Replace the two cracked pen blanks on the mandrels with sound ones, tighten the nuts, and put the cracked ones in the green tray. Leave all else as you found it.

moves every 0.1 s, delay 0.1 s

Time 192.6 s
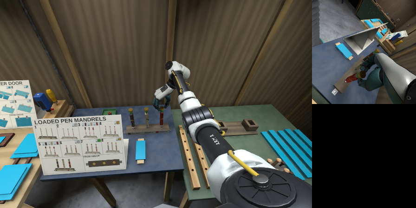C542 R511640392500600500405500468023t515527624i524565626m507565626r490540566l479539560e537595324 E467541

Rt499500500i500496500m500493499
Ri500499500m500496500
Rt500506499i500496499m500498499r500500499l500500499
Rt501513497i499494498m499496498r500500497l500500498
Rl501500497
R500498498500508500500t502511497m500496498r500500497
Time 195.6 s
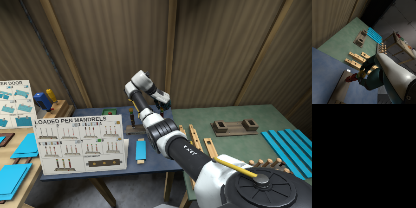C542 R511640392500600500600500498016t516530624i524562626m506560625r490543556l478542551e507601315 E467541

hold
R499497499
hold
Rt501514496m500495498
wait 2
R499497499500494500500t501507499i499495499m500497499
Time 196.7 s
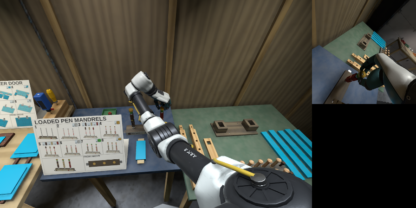C542 R511640392500600500599500516019t515529624i524564626m506562626r490543556l478542551e509606312 E467541

R500498498500446500500t500498500
R501499498500446500500i500502500m500503500r500499501l500500501
R501498498501445500500i500502499r500498504l500500503
R501498498501445500500r500499503l500499503
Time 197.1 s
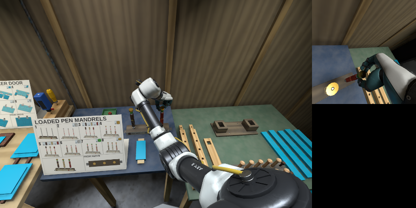C542 R511640392500600499563500578026t515525624i524567626m506567625r490543556l478542551e520620302 E467541

R500498498500445500500r500499506l501498505
R499499499500445500500r500499505l500499503
R499499499500446501500r500500504l500500503
R500498498500446501500r500500502l500500502
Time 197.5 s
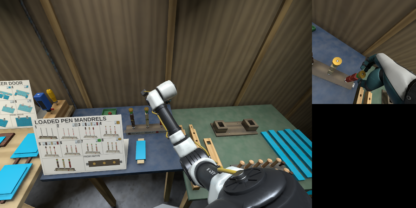C542 R511640392501600500483500599028t515526624i524569625m506568625r490541563l478540557e544623301 E467541

R500498498499446501500r500500502
R500498499499445500500
R500498500499445501500l501500501
R500498499499446501500
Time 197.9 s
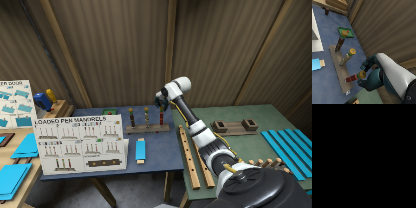C542 R510640392501600500421501561028t515526624i524569625m506568625r490541565l478540558e554613308 E467541

R500498499499448501500
R500497499500453501500l500499501
R500497499500458501500
R500497498500463500500
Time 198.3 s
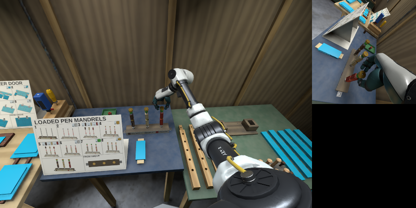C542 R511640392500600500400500497028t515526624i524569625m506568625r490541566l479539559e544601320 E467541

R499497497500475500500
R499497497500488500500
hold
hold
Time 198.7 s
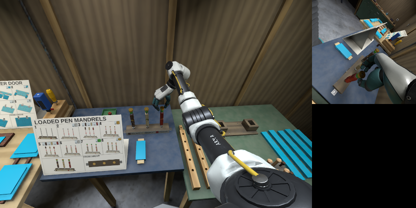C542 R511640392500600500405500468028t515526624i524569625m506568625r490541566l478539560e538594324 E467541

hold
hold
hold
R500499497
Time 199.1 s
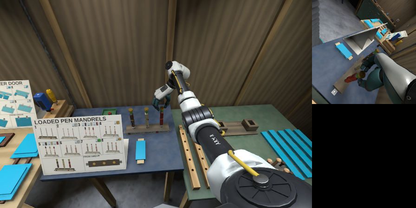C542 R511640392500600500405500468028t515526624i524569625m506568625r490541566l478539560e537594324 E467541

hold
hold
hold
Rt500503500i500498500m501496500
Rt500504500i500496500m501495500
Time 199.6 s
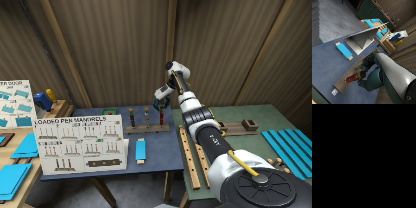C542 R511640392500600500405500468028t515526624i524569625m506568625r490541566l478539560e538595324 E467541

Rt500504500m500495500
Rt500504500i500496500m500495500
Rt500499500i500496500m500499500
Ri500496500
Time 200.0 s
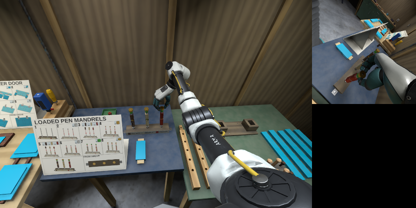C542 R511640392500600500405500468020t515529625i524564625m507563626r490541566l478539560e538595324 E467541

Ri500496500m500500499
Rt500503499i500499500m500497499
Rt500508498i499498499m500495498r500500499l500501498
Rr500500497l501500497
R500498498500501500500t501508499i499497499l501501497
R500498499500512499500t501509498i500496499m499495498r500500497l501501497
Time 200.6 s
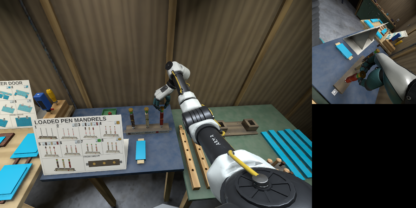C542 R511640392500600500405500468018t515529624i523562625m507563625r490541564l479539557e538595324 E467541

R500498499500525499500m499494498r500500497
R500498498500535500500l500500498
R500498498501542501500t500510497i499495498r500500497l500500498
R500498498501549500500t501512497i498494498m500494498l500500498
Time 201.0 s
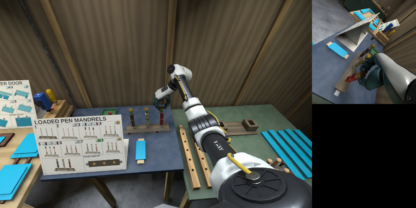C542 R511640392501600500400501495017t515530624i524562625m506562625r490541561l479540555e545603319 E467541

R500498498500553500500t501513497i498493498r500501497l500501498
R499498498500554501500m500493497l500501498
R499498498500554501500
R499498498500556500500r500501499l500501499
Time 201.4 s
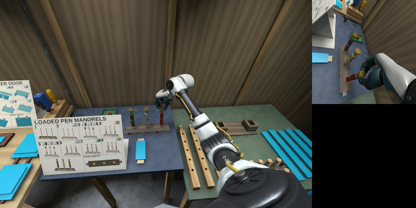C542 R511640392500600500426500567016t514531624i524562625m506562625r490541557l478541552e554617305 E467541

R499498498500557500500
R499498499500557499500
R499498499500557499500t502512496r499501499
R499498498500557499500
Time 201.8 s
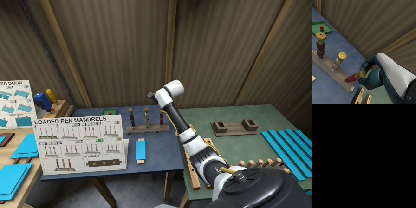C542 R511640392499600500484500599016t514531624i524562625m506562625r490542557l478542551e542623300 E467541

R500498498500558499500
R500498498499558499500
R499498498499557499500
R499498498499556499500
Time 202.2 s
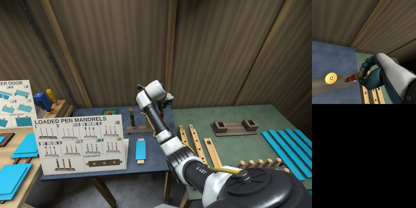C542 R511640392499600500566500575016t515530624i524562625m506561625r490543556l478542551e518619303 E467541

R499498498500555500500
R499498498500553500500
R500497498500543500500
R500497498500524500500
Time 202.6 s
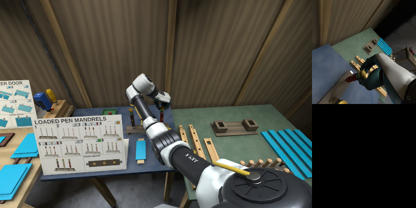C542 R511640392500600500598500519016t515530624i524562625m506561625r490543556l478542551e510607311 E467541

R500497498500509500500t501511497i499494498m500494498
Rt501508498i499495498m500496498
hold
R500497498500499500500t501507499i499496499m500496499
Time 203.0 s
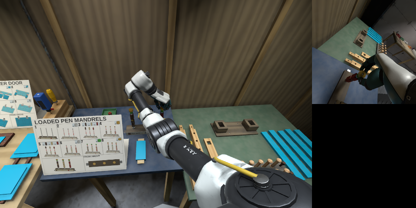C542 R511640392500600500600500497016t515530624i524562625m506562625r490543556l478542551e507601315 E467541

R499498498500495500500t500503500i500498500m500498500
R499498498500489500500t500499500i500501500m500501500
R499498498500474500500t500498500i500503500m500503500
R500499499500460500500t500496500i500504500m500504500
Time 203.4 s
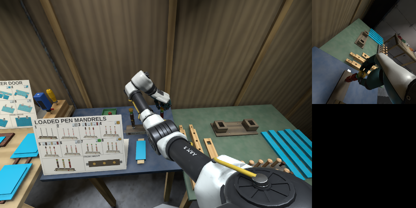C542 R511640392500600500600500504018t515529625i524563626m506562626r490543556l478542551e508603314 E467541

R500499499500449500500
R500498499500446500500i500503500m500503500r500500501l500500501
R500498498501445500500r500500503l501498503
R500498498501445500500r500499503l501497504
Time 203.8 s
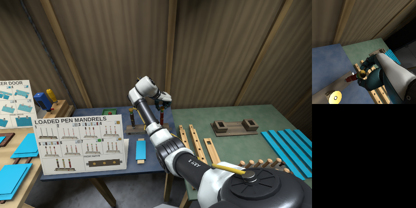C542 R511640392500600499572500569027t515526625i524567625m506567626r490543557l478542552e520620302 E467541

R500498498501446500500r500498506l500499504
R500498499500445500500l500500503
R500499499500445500500r500501503l500500503
R500498499500445500500r500500502
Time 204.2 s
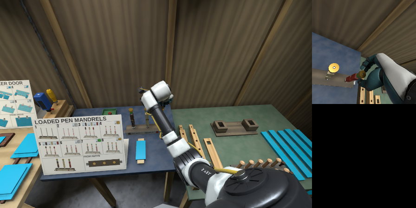C542 R511640392501600500515500599028t515525625i524568625m506568626r490541562l478540556e533624299 E467541

R500498498500445501500r500500502
R500498498499445501500l501500501
R500498499499446501500r500500501l501500501
R500498500499445501500r500499501
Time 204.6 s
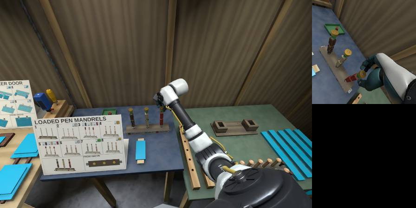C542 R511641392501600500444501583028t515525625i524568625m506568626r490541565l478540558e552619303 E467541

R500498500499446501500
R499498499499447501500
R499497499500452501500
R499497499500457501500
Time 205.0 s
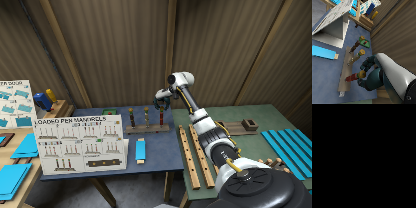C542 R511641392501600500403501523028t515525625i524568625m506568626r490540566l479540559e551608314 E467541

R500497498500461500500
R500497497500471500500
R499497497500485500500
hold
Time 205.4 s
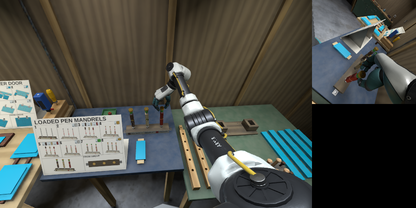C542 R511640392500600500405500469028t515525625i524568625m506568626r490540566l479540559e538595324 E467541

hold
hold
R500498498
Rt500506500i499495500m500494500
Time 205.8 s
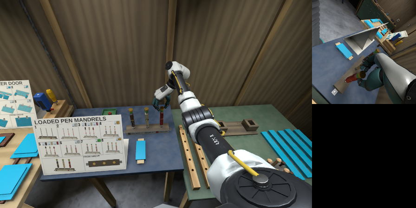C542 R511640392500600500405500468028t515525625i524568625m506568626r490540566l479540559e537595324 E467541

hold
Rt500506500i500495500m500494500
Rt500500499i500495500m500494500
Ri500495500m500499499
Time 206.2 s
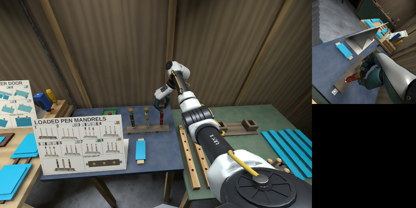C542 R511640392500600500405500468019t515528625i524563626m506563626r490540566l479540559e537595324 E467541

Rt500506498i500499499m500497498
Rt501513498i499498499m500496498r500500499l500500499
Rt501517496i499496498m500494498r500500497l500500497
R500498498500503500500i499495498
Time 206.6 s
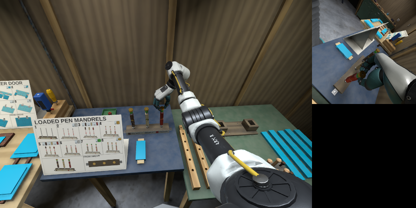C542 R511640392500600500405500468018t515529625i524562625m506562626r490540565l479540558e537595324 E467541

R500498498500516500500i499494498m500493497r500500497l501501498
R500498498500529500500t500511497i499495498r500500497l501501498
R500498498500538500500i499495499l501501498
R500498498500544500500t501513497r500500497l500500498
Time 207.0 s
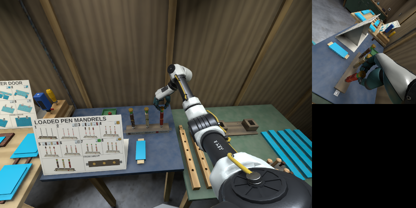C542 R511640392500600500400500500017t515530624i524562625m507562626r490540561l479541555e547604318 E467541

R499498498500550500500t502515496i499494499m499491497l500500498
R499499498501553500500t502516496i499493498r500501497l500500498
R499499498501554500500m499491496l500501498
R499499498500555500500r500501498
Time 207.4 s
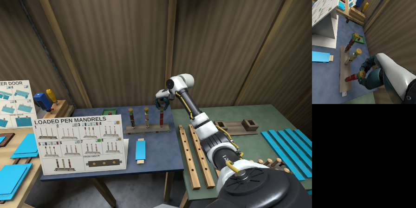C542 R511640392501600500418501557017t515530625i524562625m506562626r490541558l479541552e555612309 E467541

R499499499500556501500
R499499499500558500500
R499498499500558500500r500502499l500500499
R499499499499557499500
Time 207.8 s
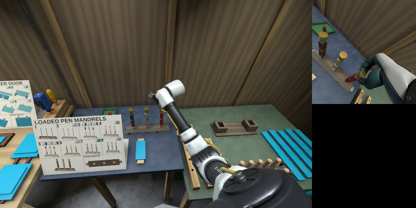C542 R511640392499600500480500598016t515530625i524561625m506562626r490541557l478542551e546622300 E467541

R500499499499557499500
R500498498499557499500
R500498498499557499500
R499499498499557499500
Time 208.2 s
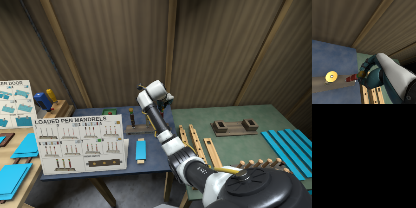C542 R511640392499600500555501584017t515530625i524561625m506562626r490543556l478542551e526623300 E467541

R499498498499557499500t501514496i499494498m500492497
R500498498500554499500t501513496i499495498m500493497
R500498498500551499500t501514496i499494498m500492497
R500498498500538499500t502516495
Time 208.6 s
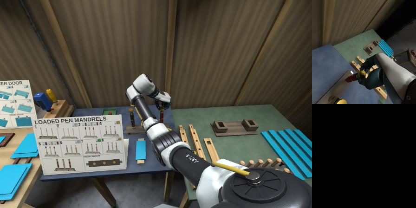C542 R511640392500600500597500524017t515530625i524561625m506562625r490543556l478542551e511610309 E467541

R500497497500520500500
Rm500491497
R500498498t501511497i499496499m500493498
Ri499495498m500493497
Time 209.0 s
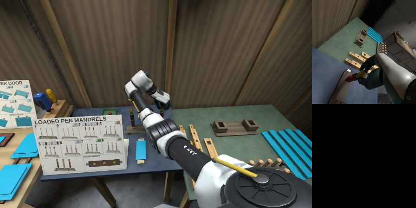C542 R511640392500600500600500497017t516530625i524562625m506562626r490543556l478542551e507601315 E467541

Rt501514496i499494498m499492497
R500498498500498500500t500508498i499497499m500495498
R500498498500493500500t500502500i500499500m500499500
R500498498500485500500t500499500i500501500m500501500
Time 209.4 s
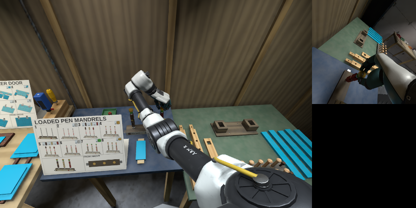C542 R511640392500600500600500499017t515529625i524562625m506562626r490543556l478542551e507601315 E467541

R499498498500470500500t500497500i500504500m500504500
R499499498500457500500t500495500i500505500m500507500
R500499498500448500500i500506500r500498503l500499501
R501498499501446500500t499499499i500503500m500503499r500498506l501498505
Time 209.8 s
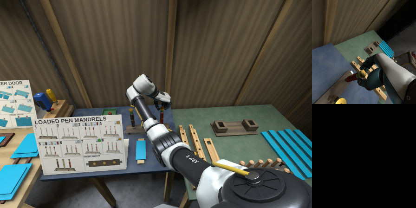C542 R511640392500600500591500542027t516525625i524567625m506568626r490543556l478541551e512611309 E467541

R501498499501445500500m500500499r500499504l501499504
R499498499501445500500r500500502l501499506
R499498499500445500500r500500502
R500498499500444500500l500499504
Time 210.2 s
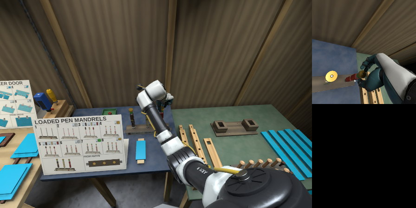C542 R511640392500600500537500593029t515525624i524569625m506569625r490541561l479539557e525623300 E467541

R500498498500445500500r500500502l500500502
R500498498500445500500r500500502
R499498499500446501500
R499498499500445501500r500500502
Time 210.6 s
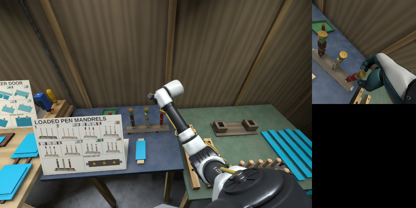C542 R511640392501600500463500593029t515525624i524569625m506569625r490541564l479539559e545623300 E467541

R500498499499445501500
R500497499499445501500r500499501
R500497500499446501500
R500498500499448501500
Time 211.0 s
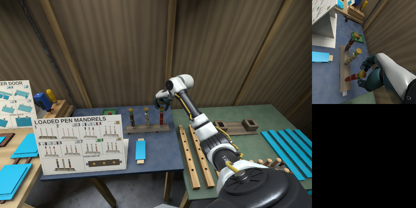C542 R510641392501600500410501543029t515525624i524569625m506569625r490540566l479539560e554613308 E467541

R500498499499453501500
R499497498500459501500
R499497498500463500500
R499497498500475500500
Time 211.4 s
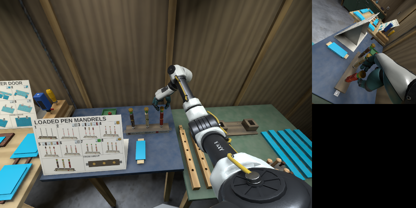C542 R511641392500600500401500483029t515525624i524569625m506569625r490540566l479539560e544601320 E467541

R499497497
hold
hold
hold
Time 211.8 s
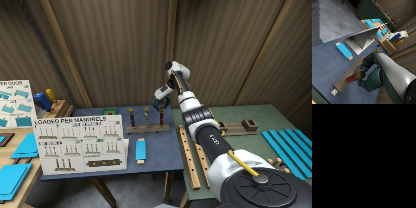C542 R511640392500600500405500468029t515525624i524569625m506569625r490540566l479539560e537595324 E467541

hold
Rt500504500i500495500m500495500
hold
Rt500504500i499495500m500495500
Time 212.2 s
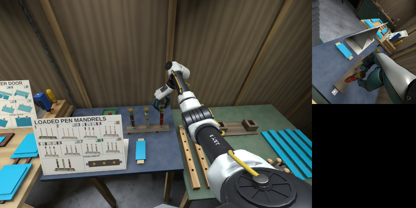C542 R511640392500600500405500468022t515528624i524565625m506565625r490540566l479539560e537595324 E467541

Rt500499500i499495500m500495500
Ri500495500m500495500
Ri500499500m500498500
Rt501506499i500497499m500498499
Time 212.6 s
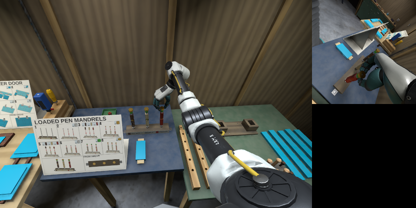C542 R511640392500600500405500468020t515527624i524562626m506561626r490540566l479539560e537595324 E467541

Rt501512498i499495498m500496498r500500498l500500498
R501498498500501500500t501515496i499493497m499494497r500500497l501500497
R501498498500512500500
R500498498501526500500t501514497i498491498m500493497r500500497l501501497
R500498498501535500500t502513497i498491498m500493497r500500497
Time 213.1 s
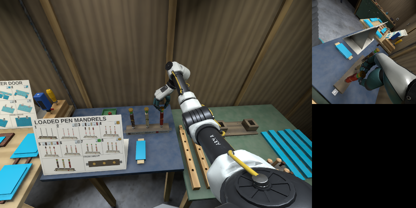C542 R511641392500600500404500473016t514530624i524562625m506561625r491540563l479539557e539596323 E467541

R500498498500542500500l500500498
R500498498500549500500r500500497l500500498
R500499498500553500500
R500499498501554501500r499501498l500501498
